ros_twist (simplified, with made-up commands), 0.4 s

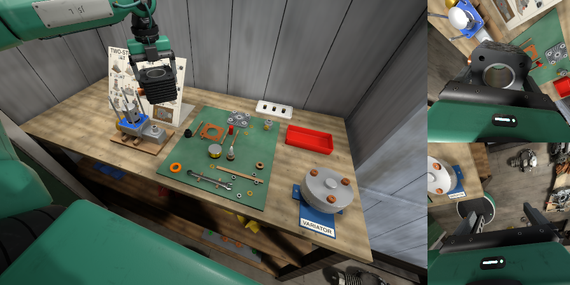R 398 -422 254, 0 0 -100, 0 -100 0, 110. L 556 396 279, 0 -1 -100, 68 -73 0, 98. Base. Head 22 46. Camera 130 31 549, 64 26 -73, 37 -93 0

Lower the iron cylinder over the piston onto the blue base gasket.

right_twist: {linear: {x: 0.000, y: 0.000, z: 0.000}, angular: {x: 0.00, y: 0.00, z: 0.00}}
right_gripper: {position: 0.110}
left_twist: {linear: {x: -0.026, y: 0.133, z: 0.028}, angular: {x: -0.01, y: 0.01, z: 0.72}}
left_gripper: {position: 0.088}
cmd_vel: {linear: {x: 0.000, y: 0.000}, angular: {z: 0.000}}
head: {pan: 0.00, tilt: 0.00}
